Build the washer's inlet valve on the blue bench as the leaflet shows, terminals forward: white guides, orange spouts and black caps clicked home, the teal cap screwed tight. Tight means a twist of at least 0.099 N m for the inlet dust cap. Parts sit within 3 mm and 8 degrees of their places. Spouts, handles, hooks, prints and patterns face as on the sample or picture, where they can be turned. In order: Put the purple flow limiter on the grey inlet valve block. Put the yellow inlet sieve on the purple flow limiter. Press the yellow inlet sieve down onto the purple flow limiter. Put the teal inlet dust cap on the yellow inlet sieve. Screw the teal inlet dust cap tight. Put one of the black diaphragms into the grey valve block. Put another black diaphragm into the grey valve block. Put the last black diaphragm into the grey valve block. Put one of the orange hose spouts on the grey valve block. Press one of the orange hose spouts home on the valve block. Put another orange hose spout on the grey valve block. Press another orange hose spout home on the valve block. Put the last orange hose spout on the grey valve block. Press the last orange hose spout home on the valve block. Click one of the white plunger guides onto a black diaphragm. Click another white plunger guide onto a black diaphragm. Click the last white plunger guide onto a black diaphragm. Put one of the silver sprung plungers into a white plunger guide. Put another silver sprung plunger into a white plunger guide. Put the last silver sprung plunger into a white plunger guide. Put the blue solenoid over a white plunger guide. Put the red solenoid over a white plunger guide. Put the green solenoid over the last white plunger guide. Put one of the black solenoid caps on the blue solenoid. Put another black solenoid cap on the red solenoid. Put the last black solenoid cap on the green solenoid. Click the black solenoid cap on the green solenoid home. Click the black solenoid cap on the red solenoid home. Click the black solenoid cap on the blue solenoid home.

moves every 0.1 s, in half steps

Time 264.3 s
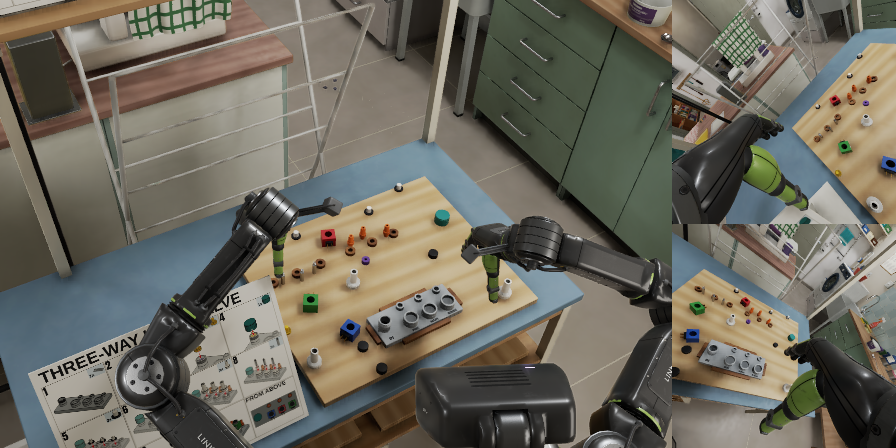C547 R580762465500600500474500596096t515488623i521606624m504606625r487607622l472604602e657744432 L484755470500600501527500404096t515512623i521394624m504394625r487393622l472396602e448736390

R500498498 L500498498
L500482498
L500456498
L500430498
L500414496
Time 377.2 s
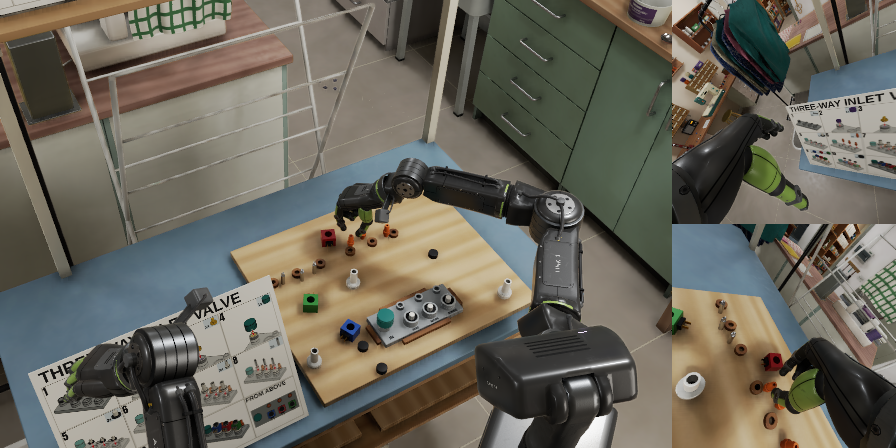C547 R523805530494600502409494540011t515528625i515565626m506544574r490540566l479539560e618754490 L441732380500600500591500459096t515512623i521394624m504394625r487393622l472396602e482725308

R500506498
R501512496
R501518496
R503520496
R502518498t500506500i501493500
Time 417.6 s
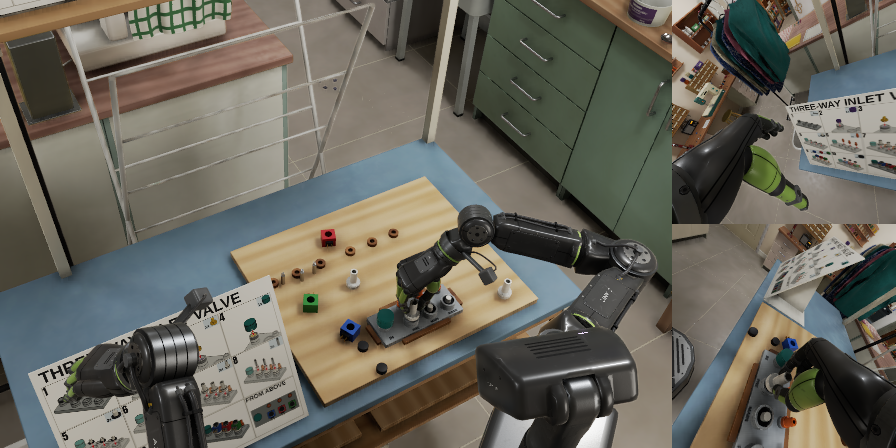C547 R554804476495600499406495467004t516534624i516560625m507544566r490542559l479540553e651768473 L441732381500600500591500459096t515512623i521394624m504394625r487393622l472396602e482725309

R500506498
hold
hold
Rt500504499i501495499r500500501
hold
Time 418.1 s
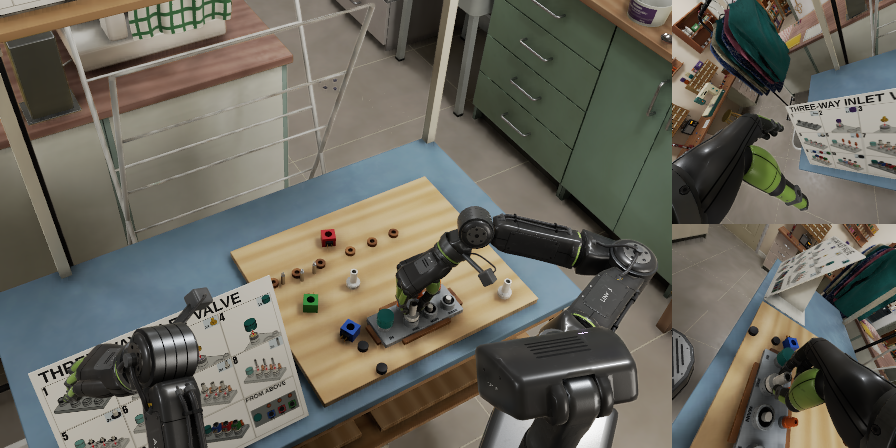C547 R554805476494600499406494467004t515534624i516560625m507544566r490542559l479540553e651768473 L441732381500600500591500459096t515512623i521394624m504394625r487393622l472396602e482725309

hold
R502502498
R503508496
R503516496
R505522495
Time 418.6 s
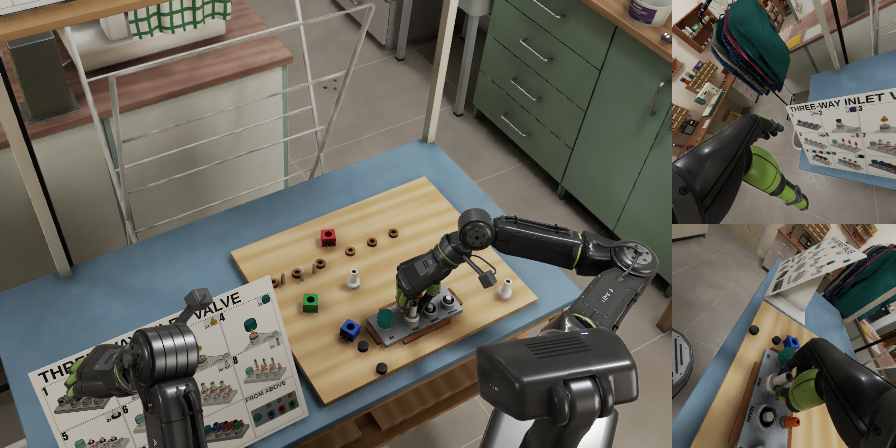C547 R554806476494600499406494467004t515533624i516560625m507544566r490542559l479540554e651768473 L441732380500600501591500459096t515512623i521394624m504394625r487393622l472396602e482725309

R505526495t501506499i501494498r500500499
R505530497m500500499e503508496
Rt502506499i501492498r500501498l500501499
Rt502507498i502490497m500500498
Rt502508498i502489497l500501498
Rt502509498i502488496m500501498r500500499
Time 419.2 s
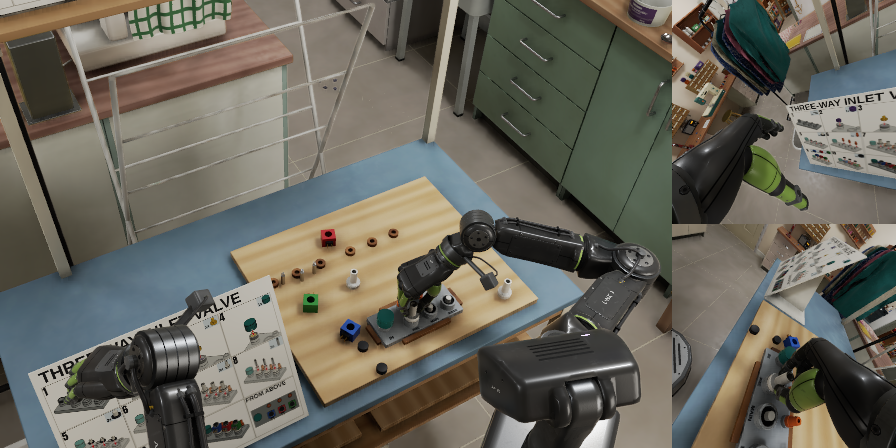C547 R554807476493600500406493467003t514535623i516561625m507544565r490542558l478541552e652769472 L441732380500600501591500459096t515512623i521394624m504394625r487393622l472396602e482725309

Rr500501498
R502522498
R500514498
R500508498t502505499i501492498m500499502r500499502l500500501
R500502498t501498500i500499499m500499503r500499503l501497503
R500500498t502493501i500504500m499499506r500498508l501498505
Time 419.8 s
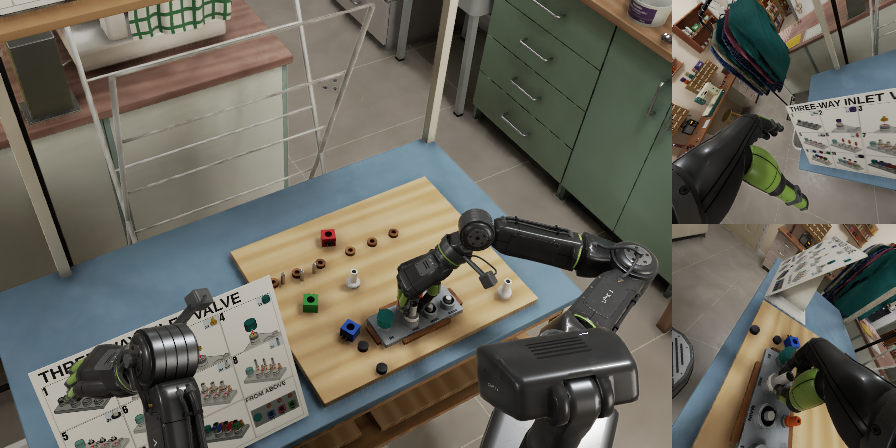C547 R554807476494600499406494467003t514535623i515562625m507544565r490542558l478541552e651769473 L441732380500600500591500459096t515512623i521394624m504394625r487393622l472396602e482725309

Rt501492501i499505500r500498507l500499504
Rt501492502m500500503l500500503
Ri500502500m500500502r500499503
Rm500500502l500500502
R501496496t500501500m500500502
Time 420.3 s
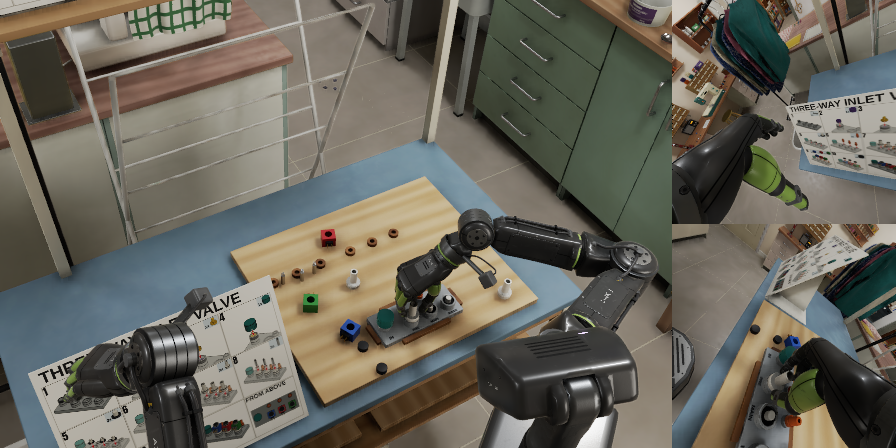C547 R554807476494600499406494467015t515525625i515566625m506544571r490540566l479539557e651768473 L441732381500600500591500459096t515512623i521394624m504394625r487393622l472396602e482725309

R501488496m500500502l500500502
R500478498m500500502
R500462498m500500502
R498448500m500500502
R489444506500498500500
